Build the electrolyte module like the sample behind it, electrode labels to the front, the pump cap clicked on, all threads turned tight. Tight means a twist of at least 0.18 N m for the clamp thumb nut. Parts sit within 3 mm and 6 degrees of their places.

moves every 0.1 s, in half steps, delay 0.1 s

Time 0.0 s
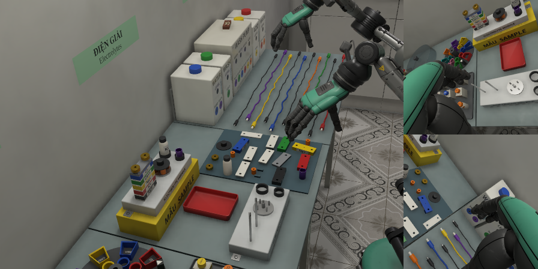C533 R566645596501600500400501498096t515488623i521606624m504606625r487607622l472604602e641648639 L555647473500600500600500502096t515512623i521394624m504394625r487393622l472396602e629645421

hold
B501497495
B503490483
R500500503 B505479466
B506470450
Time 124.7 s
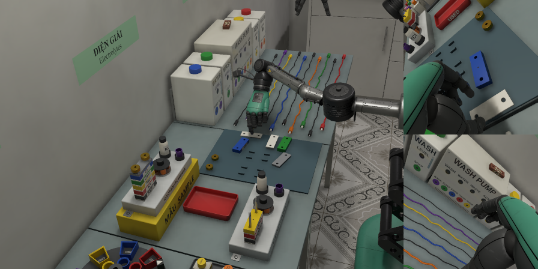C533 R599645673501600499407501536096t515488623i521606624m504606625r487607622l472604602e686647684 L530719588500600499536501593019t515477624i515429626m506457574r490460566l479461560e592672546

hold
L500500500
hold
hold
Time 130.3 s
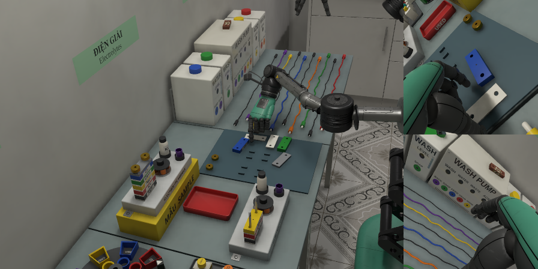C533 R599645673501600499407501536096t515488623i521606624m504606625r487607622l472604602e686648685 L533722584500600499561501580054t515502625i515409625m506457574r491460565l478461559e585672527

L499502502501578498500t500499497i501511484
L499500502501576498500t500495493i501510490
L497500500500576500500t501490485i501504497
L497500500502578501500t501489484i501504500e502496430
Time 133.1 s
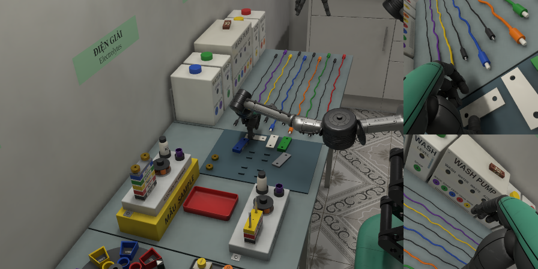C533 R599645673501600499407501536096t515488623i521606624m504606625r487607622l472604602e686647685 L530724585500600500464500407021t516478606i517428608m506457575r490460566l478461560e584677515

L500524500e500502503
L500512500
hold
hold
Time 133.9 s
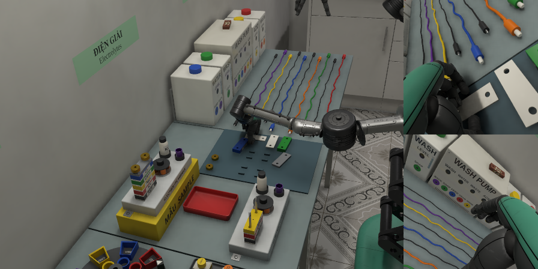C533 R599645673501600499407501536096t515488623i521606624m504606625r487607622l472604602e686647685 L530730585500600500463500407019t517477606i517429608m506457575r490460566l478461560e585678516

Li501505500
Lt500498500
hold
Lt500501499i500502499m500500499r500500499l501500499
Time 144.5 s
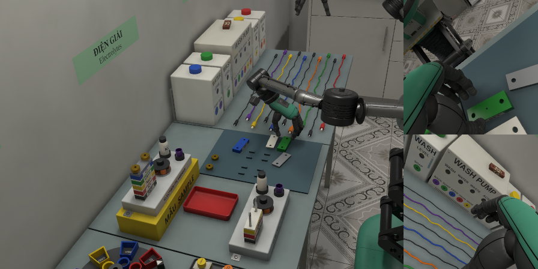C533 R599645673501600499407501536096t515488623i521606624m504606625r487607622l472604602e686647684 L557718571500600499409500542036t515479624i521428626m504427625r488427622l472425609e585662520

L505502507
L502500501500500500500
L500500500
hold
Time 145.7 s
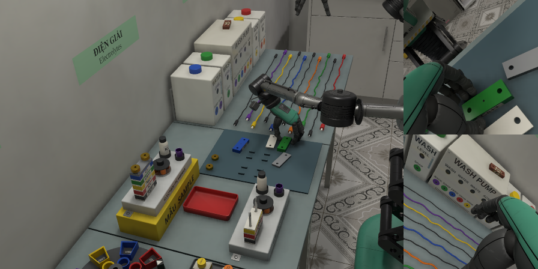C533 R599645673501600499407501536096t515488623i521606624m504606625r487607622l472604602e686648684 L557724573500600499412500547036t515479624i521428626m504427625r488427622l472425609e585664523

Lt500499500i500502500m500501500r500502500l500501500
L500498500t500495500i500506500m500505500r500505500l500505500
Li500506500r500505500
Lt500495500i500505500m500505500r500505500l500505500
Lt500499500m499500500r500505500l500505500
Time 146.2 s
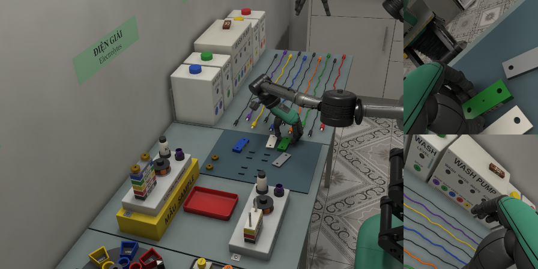C533 R599645673501600499407501536096t515488623i521606624m504606625r487607622l472604602e686648685 L557724573500600499412500547028t515476625i521433626m504432625r488432622l472429609e585664523

Lt501490498i500506498m500501499r500505500l500506500
Lt501482495i500510497m500503499
Lt502477493i500513496m501505498
hold
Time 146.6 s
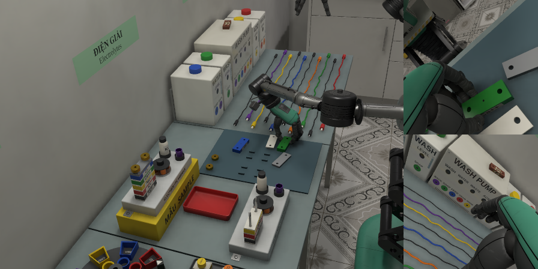C533 R599645673501600499407501536096t515488623i521606624m504606625r487607622l472604602e686648685 L557724573500600499412500547025t515473624i521433626m504432625r488437622l472436609e585664523

L500486500i499515496m500507498r500502500l501501500
L500470500500498500500
L502466501500490500500
L503478500500482500500
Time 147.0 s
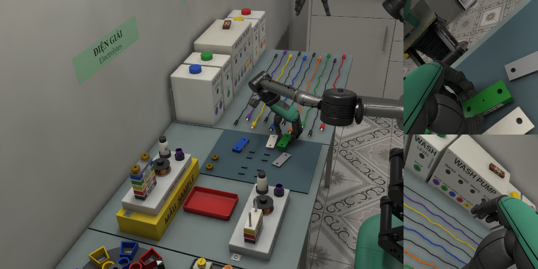C533 R599645673501600499407501536096t515488623i521606624m504606625r487607622l472604602e686648684 L557721573500600499411500546024t515473624i521433626m504432625r488439622l473437609e585663523

L503494503500472500500e499494489
L503510503500462500500
L503516503500462500500t503481494i499514496m500506498
L504518501500470500500i499513496
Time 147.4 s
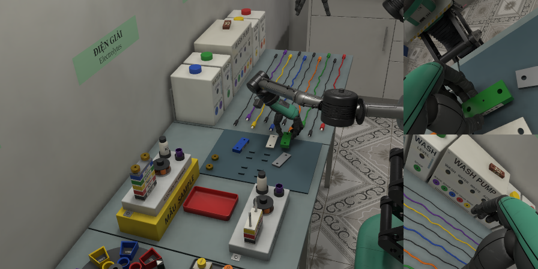C533 R599645673501600499407501536096t515488623i521606624m504606625r487607622l472604602e686647684 L558720574500600499403500525024t515473624i521433626m504432625r488439622l473437609e585662521

L503510503500484500500t503482495
L500504500500494500500t502482495
hold
Lm501505499
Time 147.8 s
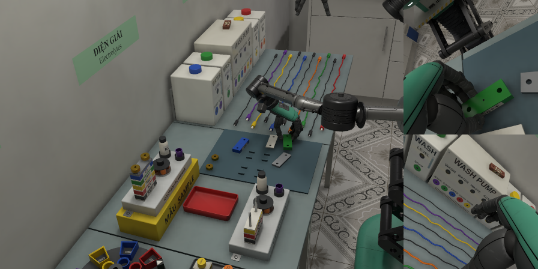C533 R599645673501600499407501536096t515488623i521606624m504606625r487607622l472604602e686647685 L558722574500600499401500515025t516473624i521433626m503433625r488439622l473437609e584664518

hold
L500500500498498499500t501483495
L497502500495498496500t501484495i500512496
L497506500495498496500t501484496i500512497
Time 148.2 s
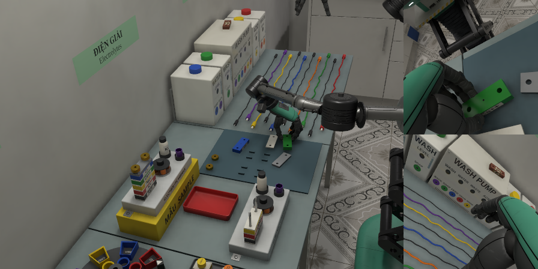C533 R599645673501600499407501536096t515488623i521606624m504606625r487607622l472604602e686647685 L558722574501600498401501514025t516473624i521433626m504433625r488439622l473437609e584664519

L499508502
L500508500t502482495i499513497m500505498
L500508500i499512496
Lt502484495
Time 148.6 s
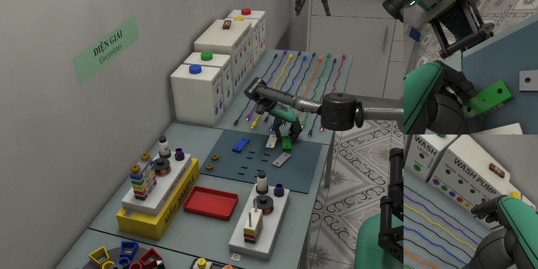C533 R599645673501600499407501536096t515488623i521606624m504606625r487607622l472604602e686647685 L558724574502600497401503514025t515473624i521434626m504433625r488439622l473437609e584666521

Lt501485496i500511497m500504499
L500500500t502483495i500512496
Li500512497
Lm500505498
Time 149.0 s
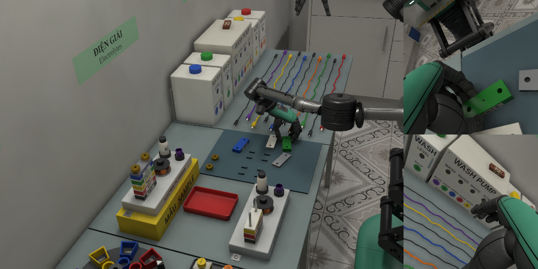C533 R599645673501600499407501536096t515488623i521606624m504606625r487607622l472604602e686647685 L558724574502600497401503514025t516473624i521434626m504433625r488439622l473437609e584666521

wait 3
L501498498t501491498i500507498m500503499
L501496498t500499500i500501500m500501500
Lt500501500i500499500m500499500r500499500l500499500
Lt500501500i500498500m500498500r500498500l500498500
Lt500501500i500498500m500497500r500497500l500497500
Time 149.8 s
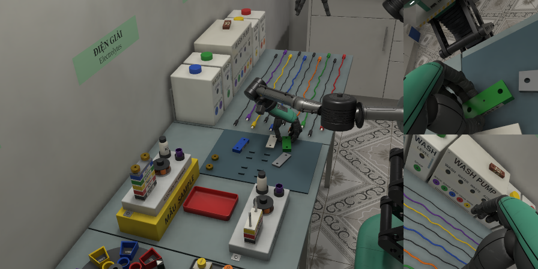C533 R599645673501600499407501536096t515488623i521606624m504606625r487607622l472604602e686647685 L558724574502600497401503513028t516475624i521432626m504432625r488439622l473436609e584666521

L500496500t500502500i500497500m500497500r500496500l500497500
L500482500t500505500i500494500m500495500r500491500l500490500
L500468497m500497500r500489500l500490500
L499468486499502502500i500497499r500492500
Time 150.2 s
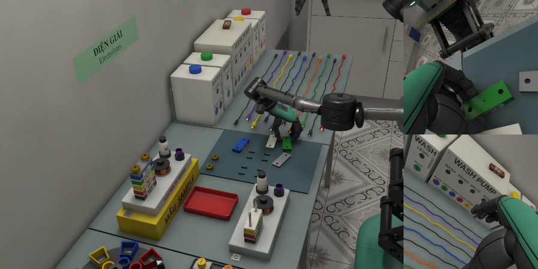C533 R599645673501600499407501536096t515488623i521606624m504606625r487607622l472604602e686647685 L558723574502600497401503514033t515477624i521429626m504428625r488434622l473432609e584665521

L497478476497504503500
L495490469496504505500
L495498469496504505500
L497500479
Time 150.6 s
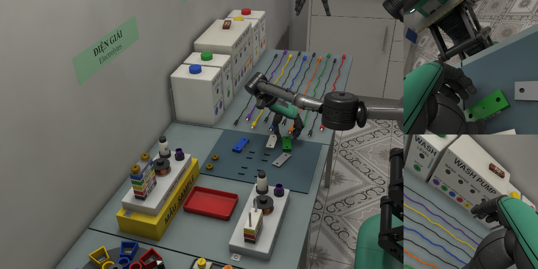C533 R599645673501600499407501536096t515488623i521606624m504606625r487607622l472604602e686647685 L557718569500600495401501516039t515480624i521426625m504427625r488426622l473424609e584663515

hold
hold
hold
L500512500500502500500
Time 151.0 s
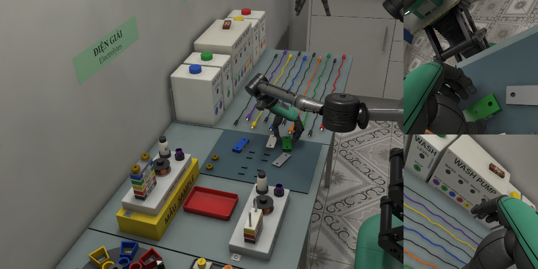C533 R599645673501600499407501536096t515488623i521606624m504606625r487607622l472604602e686647685 L556718567499600494401500517039t515480624i521426625m504427625r488426622l473424609e584663515

L501526498500504500500
L501530498
L500524500e500504503
L500514500
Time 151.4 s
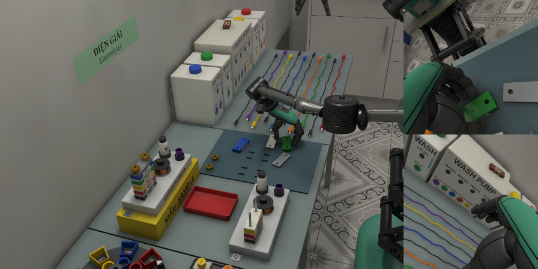C533 R599645673501600499407501536096t515488623i521606624m504606625r487607622l472604602e686647685 L557722567499600494402500518039t515480624i521426625m504427625r488426622l473424609e584665515

hold
hold
hold
Lt500495500i500505500m500505500r500505500l500505500
Li500510500
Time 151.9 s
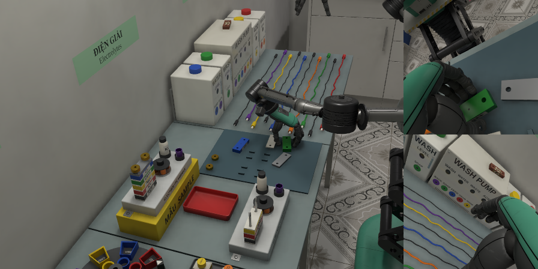C533 R599645673501600499407501536096t515488623i521606624m504606625r487607622l472604602e686648684 L556724567499600494402500518039t515480624i521426625m504427625r488426622l473424609e584665515

Lt500495500i500504500m500505500r500505500l500505500
Lt500496500i500504500m500505500r500505500l500505500
Lt500499500i499500500m501500500r500506500l500505500
Lt500492498i499505499m500501499l500505500
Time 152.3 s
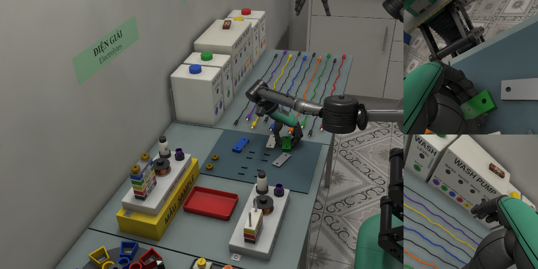C533 R599645673501600499407501536096t515488623i521606624m504606625r487607622l472604602e686648684 L556724567499600494402500518028t516476624i522432625m504432625r488432622l473430609e584665515

Lt501483495i499509498m500503498r500503499
Lt501478493i500512497m500505498r500504499
L498490496500498500500
L497474492500494500500t501480494i500514496m500506499l500501500
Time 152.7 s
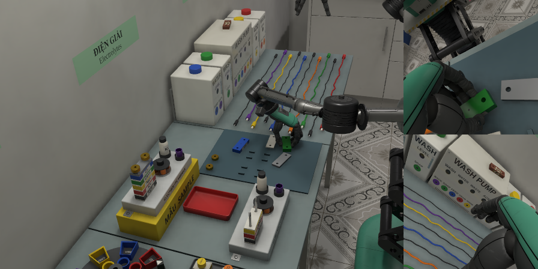C533 R599645673501600499407501536096t515488623i521606624m504606625r487607622l472604602e686648684 L556724567499600494402500518025t516473624i521433625m504433624r487435622l472435609e584665515

L491462479500484500500t500480494
L486460461500470500500
L477460441500454500500
L469462423501440498500e511482414
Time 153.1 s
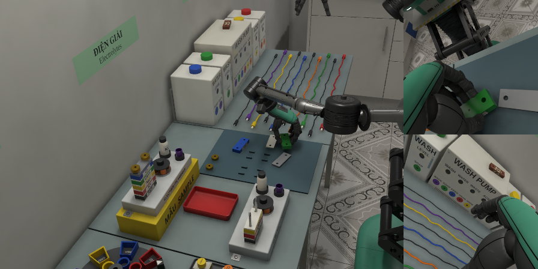C533 R599645673501600499407501536096t515488623i521606624m504606625r487607622l472604602e686648685 L555718563500600494400500507024t516473624i521433625m504434625r487435622l472436609e584662510

L464462410501432498500
L462460406500428500500
L465462406500426500500
L464460408500426500500
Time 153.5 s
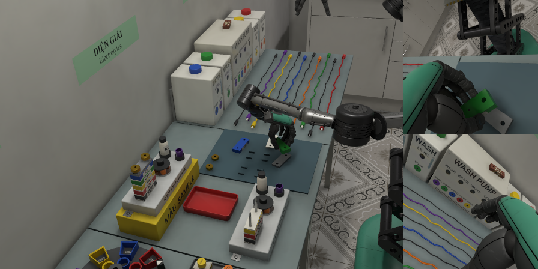C533 R599645673501600499407501536096t515488623i521606624m504606625r487607622l472604602e686647685 L548710545503600495408500461024t516473624i521433625m504434625r487435622l472436609e587660492

L464460408500428500500e534490421
L464462408500428500500e542490425
L464460408500426500500e542494430
L462460406500426500500e541498438
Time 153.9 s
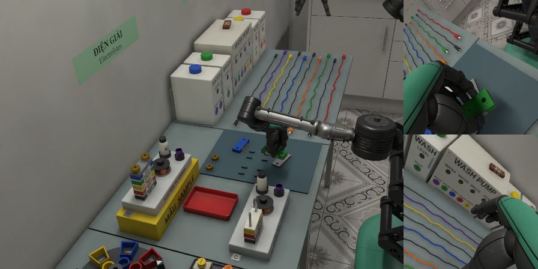C533 R599645673501600499407501536096t515488623i521606624m504606625r487607622l472604602e686647685 L541702526505600497440500420024t516473624i521433625m504434625r487435622l472436609e595658475

L462462406500428500500e543500445
L464468408500428500500e542502449
L464468408500426500500t499479494r501504499e542502452
L464470405500426500500e540504458
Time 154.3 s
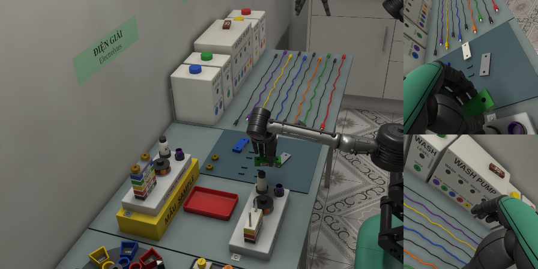C533 R599645673501600499407501536096t515488623i521606624m504606625r487607622l472604602e686647684 L534695507506600500489501401024t516473624i521433625m504434625r487435622l472436609e603658463

L464472405499426502500e536506465
L464472405497426500500e536504471
L465476406498424499500
L464480408500424500500
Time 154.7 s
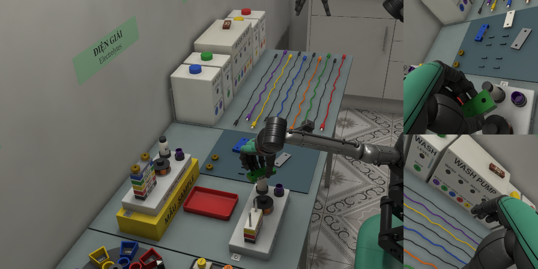C533 R599645673501600499407501536096t515488623i521606624m504606625r487607622l472604602e686647685 L525688485505600503547500412024t516473624i521434625m504434625r488435622l472436609e612659454

L466492412499430502500
L469502423499440502500
L475508441499452502500
L483512459497466500500
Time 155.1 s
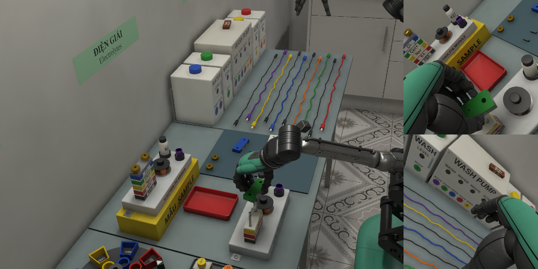C533 R599645673501600499407501536096t515488623i521606624m504606625r487607622l472604602e686647685 L519687469504600506580501440024t516473624i521434625m504434625r488435622l472436609e616661452

L491508477498480499500
L497504492500492500500
L498500499
hold
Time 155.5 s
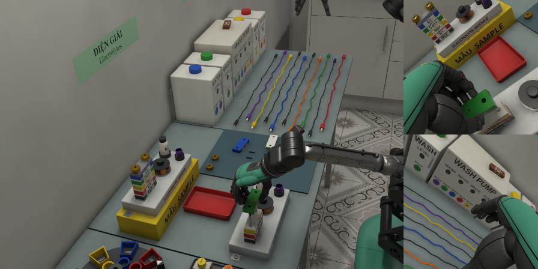C533 R599645673501600499407501536096t515488623i521606624m504606625r487607622l472604602e686647685 L517689463503600506589500455024t515473624i521434625m504434625r488435622l472436609e617661451

hold
L502500501500498500500
L503504500
L501506498
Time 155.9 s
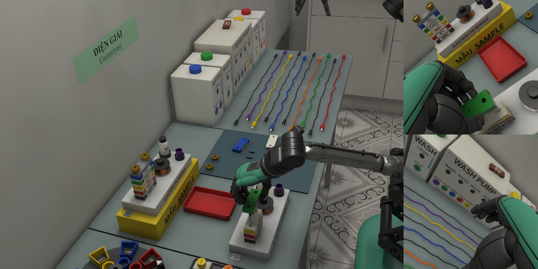C533 R599645673501600499407501536096t515488623i521606624m504606625r487607622l472604602e686647685 L517689463503600506589500455024t515473624i521434625m504434625r488435622l472436609e617662451

L500508500
L500508500
L502508501
hold
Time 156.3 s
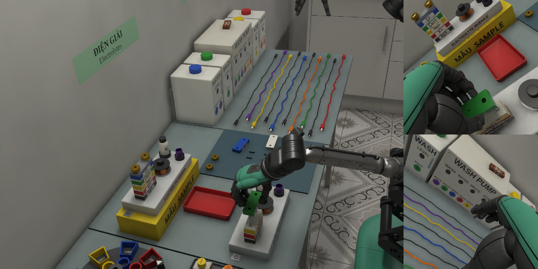C533 R599645673501600499407501536096t515488623i521606624m504606625r487607622l472604602e686647685 L517691463503600506589500455024t515473624i521434625m504434625r488435622l472436609e617662450

hold
hold
L500506500
L500516500
L500526500
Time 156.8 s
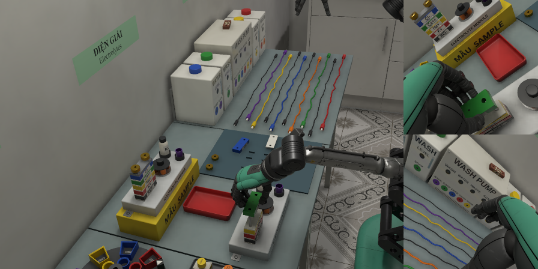C533 R599645673501600499407501536096t515488623i521606624m504606625r487607622l472604602e686647685 L517692463503600506589500455024t515473624i521434625m504434625r488435622l472436609e618662450

L500530500
L500534500
L501534498
L501528498
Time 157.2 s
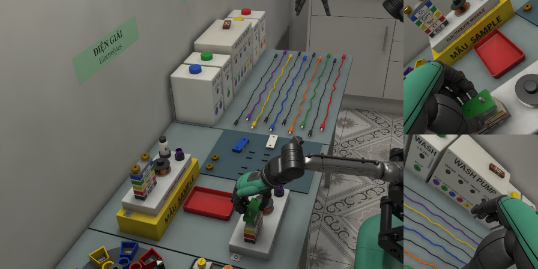C533 R599645673501600499407501536096t515488623i521606624m504606625r487607622l472604602e686647685 L517698463503600506589500455024t516473624i521434625m504434625r488435622l472436609e618664450

L500520500
hold
hold
Lt499479494i499512497m501505498r500505498
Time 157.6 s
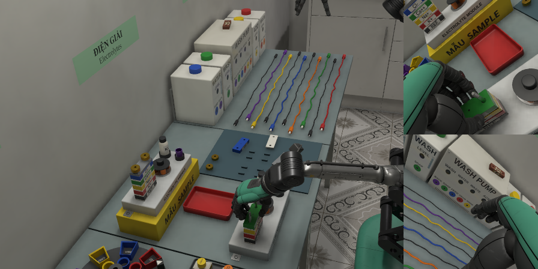C533 R599645673501600499407501536096t515488623i521606624m504606625r487607622l472604602e686647685 L517702463503600506589500455024t515474624i521434625m504434625r488435622l472436609e619665449

hold
Lt499484496i500509498m500504499r500503499
Lt500494499i500503499m500501500r500501500
L500496500t500501500i500499500m499499500r500499500l500499500
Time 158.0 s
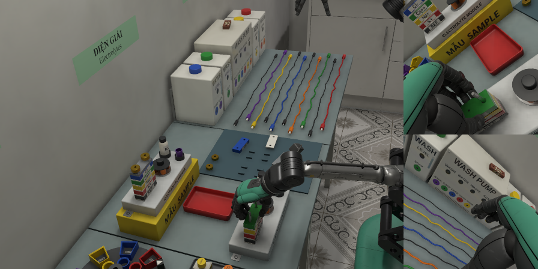C533 R599645673501600499407501536096t515488623i521606624m504606625r487607622l472604602e686647685 L517702463503600506589500455025t515474624i521434625m504434625r487436622l472436609e619665449

Li500498500m500498500r500498500l500498500
L502494501t500501500i500498500m500498500r500497500l500497500
L503482505t500502500i500498500m500497500r501497500l500497500
L504468511t500505500i500495500m500495500r501493500l500493500
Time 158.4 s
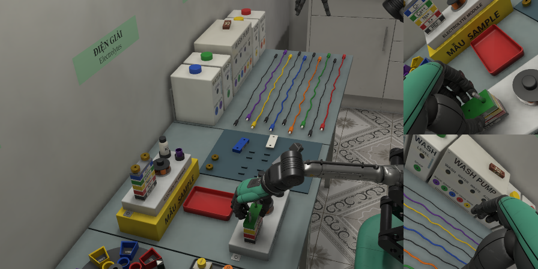C533 R599645673501600499407501536096t515488623i521606624m504606625r487607622l472604602e686647685 L517702463503600506589500455029t516476625i521431626m504432625r487433622l472434609e619665449

L508466528m500495500r500493500l500491500
L513474546
L521488574500498500500t500501500l500496500
L528500599
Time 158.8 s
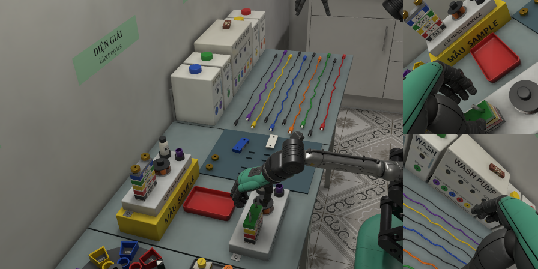C533 R599645673501600499407501536096t515488623i521606624m504606625r487607622l472604602e686647685 L519696470502600506589500455038t515480625i521427626m504427625r488426622l472425609e620665448

L532506618
L534508628
L535512631501498498500
L535516631e481490510
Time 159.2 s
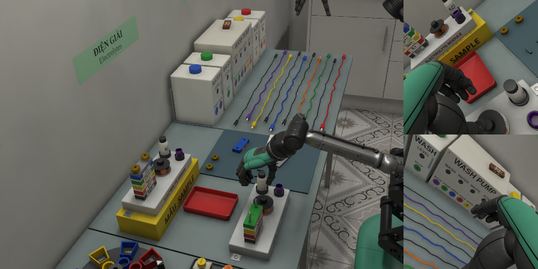C533 R599645673501600499407501536096t515488623i521606624m504606625r487607622l472604602e686647685 L524697491502600506590500456039t515481625i521426626m504427625r488425622l472424609e621665448

L535524631e476484516
Re506496500 L534532628e470482522
Re497506500 L536540627e461484527
L533540627501498498500e454482537
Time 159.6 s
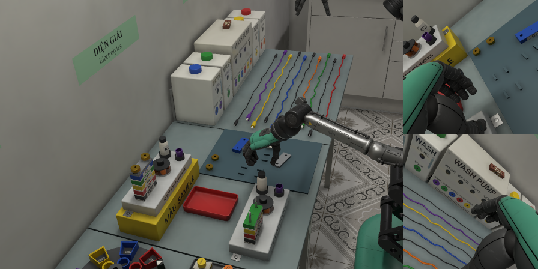C533 R599645673501600499407501536096t515488623i521606624m504606625r487607622l472604602e686647685 L531702518503600506590500457039t515481625i521426626m504427625r488425622l472424609e616663451

L533538627e449480546
L533536627e444478555
L535538624e444480565
L534538622e441484576
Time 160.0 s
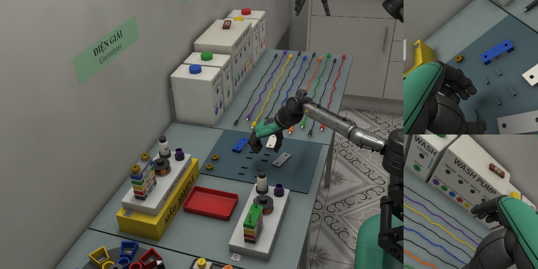C533 R599645673501600499407501536096t515488623i521606624m504606625r487607622l472604602e686647685 L537710545503600506591500458039t515481625i521426626m504427625r488425622l472424609e606658460

L530532611503498500500e450486573
L525528593
L519522567
L512512545
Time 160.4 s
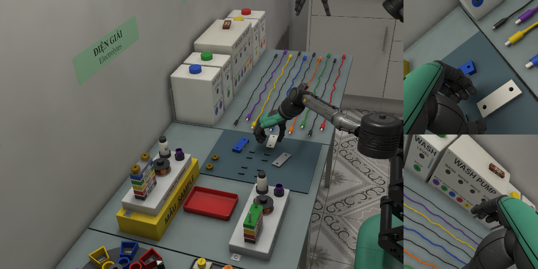C533 R599645673501600499407501536096t515488623i521606624m504606625r487607622l472604602e686648685 L544718570504600507591500458039t515481625i521426626m504427625r488425622l472424609e593656477

L507504522
hold
L500500500
hold
